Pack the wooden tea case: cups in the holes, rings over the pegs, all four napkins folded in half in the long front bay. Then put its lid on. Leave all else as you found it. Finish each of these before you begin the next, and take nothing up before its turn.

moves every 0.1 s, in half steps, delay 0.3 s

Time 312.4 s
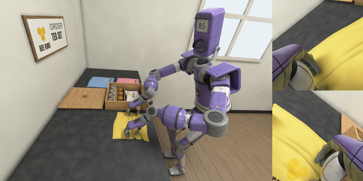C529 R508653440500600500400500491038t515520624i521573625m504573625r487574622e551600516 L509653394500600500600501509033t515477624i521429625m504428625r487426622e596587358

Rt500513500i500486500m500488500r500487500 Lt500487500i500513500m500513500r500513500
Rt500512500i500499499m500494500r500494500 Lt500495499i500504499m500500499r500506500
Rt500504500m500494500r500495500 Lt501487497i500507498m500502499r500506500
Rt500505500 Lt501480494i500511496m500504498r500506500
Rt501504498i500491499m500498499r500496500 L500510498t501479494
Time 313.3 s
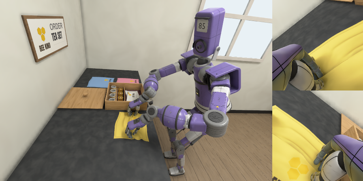C529 R508653440499600500400499491013t514535625i521567625m504558626r487557622e551600516 L509653394499600500600501509002t516460622i521443625m504442624r487445622e596587357

hold
hold
L500506500500500500500
hold
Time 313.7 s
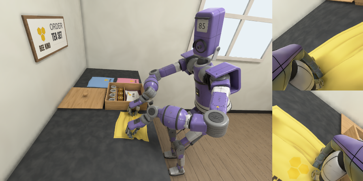C529 R508653440498600500400498491001t515540623i521554623m504557624r487554622e551600516 L509653394499600500600501509001t516459622i522443625m504442624r487446622e597587357

Li499507498
Rt501508497
hold
Lm500502500
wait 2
R500502500r500499500 L500504500m500503499
R500498500 L500500500r500501500
R498492500t501507498m500497499 L500496500
R498488500i499496499 L500490500t501491497
R498484500500500498500t501507498 L500486500i500506498
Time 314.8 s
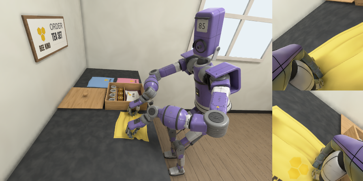C529 R508653440498600500400498491000t516541622i521555624m504557624r487554622e551600516 L509653394498600500600502509001t515459622i521444625m504443625r487446622e597587357

R498482498 L500482500498502498500
R498482498m500498500r500499500 L502484500
R500484500502500498500t501507497i500495498 L502486500
R500486500i500494498 L500488500
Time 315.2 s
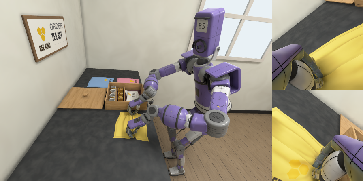C529 R508650440499600500400499491000t515542622i520555624m504555624r487553622e550599516 L509651394499600500600501509000t516457622i521445625m504445624r487447622e597586357

R500490498 L500490502t501494498
R500494500t501507498 L500492502i499506498
R500494500 L500494500r500501500
hold
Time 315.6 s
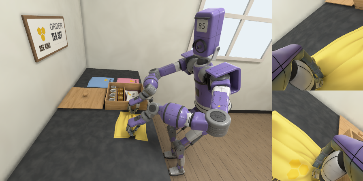C529 R508647440500600500400500491000t515542622i521555624m504554624r487552622e550598516 L509648394499600499600501509000t516457622i522444625m504445624r487447622e597585356

Ri500495499r500499500 Lt501495498
Rt501505498
Rt501504499i500496499 Lt501496499
Rt500503499 Li500505498
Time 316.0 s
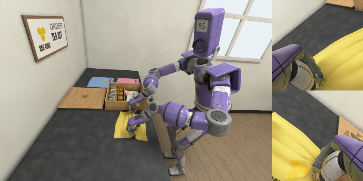C529 R508646440500600500400500491000t515542622i521556624m504554624r487552622e549597516 L509646394499600499600501509000t515457622i521444625m504445624r487448622e597584356

Rt500502500i500497499m500500501
Rt500501500i500498500r500499500
Rt500499501i500499500m500501501 Lt501497499
Li499505499m500500501
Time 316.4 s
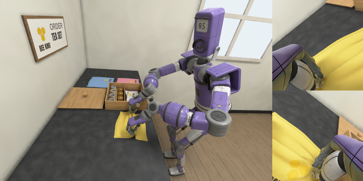C529 R508646440500600500400500491000t515542623i521555625m504554624r487551622e549597516 L509646394499600499600501509000t515457622i521444625m504445624r487448622e597584356

Rr500499500 Lt500498500
Rt500499500m500499500 Li499504499
Li500504499r500501500
Lt501499500
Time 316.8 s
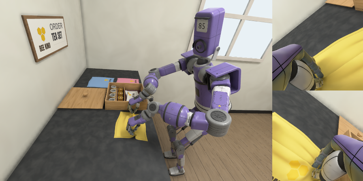C529 R508646440500600500400500491000t515541624i521555625m504555625r487551622e549597516 L509647394499600499600501509000t515457622i521444625m504445624r487448622e597584356

Lt501500500i500503499r500502500
Lt500501500
Rt500499500m500501500
Lt500501501i500501500
hold
Lt500501500m500499500
Lm500500501
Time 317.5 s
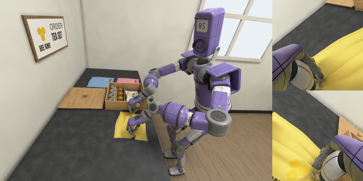C529 R508646440500600500400500491000t515539624i521554625m504554625r487550622e549597516 L509647394499600499600501509000t515459623i521446625m504445625r487450622e597584356

R498496500t501503500i500498500m500499500 L500496500t501497499i499503499m500501500r500501500
R498488500t501508498i500496499m500497499 L500488500t501492497i499505498m500503499
R498478498t502513496i499493498m501496499 L502476500502500498500t502487496i499508497m500504498
R496466498t501513495i499493497r500499500e492480500 L502466500
R496458498i499492497m500497499e490474501 L502456502
R498454500e490476503 L506452502t502488496
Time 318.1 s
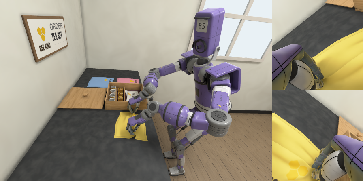C529 R508644440500600500400500491000t515541624i521554625m504553625r487550622e549596516 L510645394500600499600500509000t515459623i521446625m504447624r487451622e597583356

R500448500498500500500e490476503 L506448502
R500446500 L506448502
R502448500 L508448501
R508448501 L510448501500498498500
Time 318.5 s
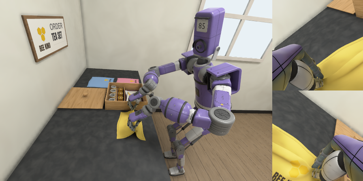C529 R507636439500600500400500491000t515541624i521554625m504552624r487549622e547592516 L510636394500600500600500509000t515459624i521446625m504448624r487451622e598580355

R512448503 L512446503t502488495
R514450503 L514448505e506476494
R518452505502498498500 L518452505e508476494
R522452505 L522454507
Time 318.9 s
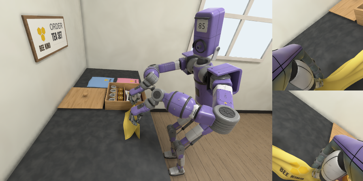C529 R508625439500600499400500491000t515541624i521554625m504552624r487549622e545587516 L512625395500600500600500509000t515458624i521446625m504447624r487451622e599576354

R527458508e493474508 L529458508500498500500
R533462510500500500500e491464515 L533460512
R537464512e493458516 L537464512
R539468514e495458516 L541470513
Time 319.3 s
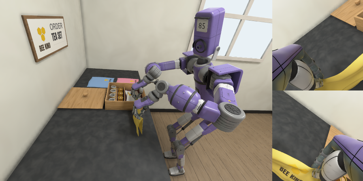C529 R512614440500600500400500490000t515541624i521554625m504552624r487549622e544582517 L516614396501600500600499509000t515458623i521446625m504447624r487451622e601572352

R541474513e495458516 L541474513
R541480515e495460518 L541478513
R537482512e497462514 L537482514
R531486510e499462512 L533486512
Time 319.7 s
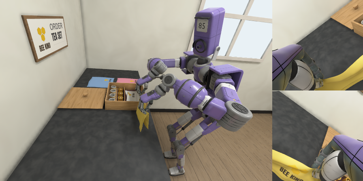C529 R519606443500600499400500490000t515541623i521554625m504551624r487549622e543574520 L524606399500600500599500510000t515458623i521446625m504448624r487451622e604569350

R525490508e501466510 L525490508
R518494507500498498500e501476510 L518494505
R512496503e500482506 L512498503
hold
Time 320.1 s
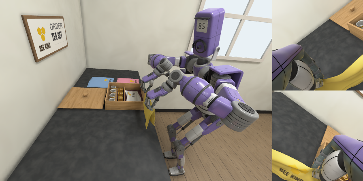C529 R528602446500600500400500490000t515541623i521554625m504551624r487549622e542564523 L533602402500600500599500510000t515458623i521446625m504448624r487451622e608567349

hold
hold
hold
hold
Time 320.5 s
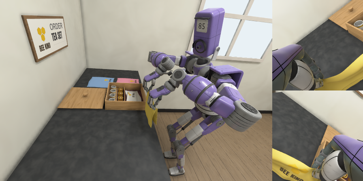C529 R530601447500600500401500489000t515541623i521554625m504551624r487549622e542561524 L535601402500600500599500510000t515458623i521446625m504448624r487451622e609567349

hold
hold
hold
hold
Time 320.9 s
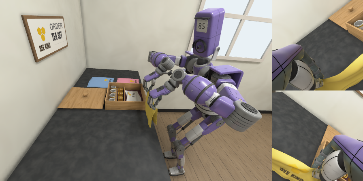C529 R530601447501600500401501489000t515541623i521554625m504551624r487549622e542561524 L535601402501600500599499510000t515458623i521446625m504448624r487451622e609567349

hold
hold
hold
hold
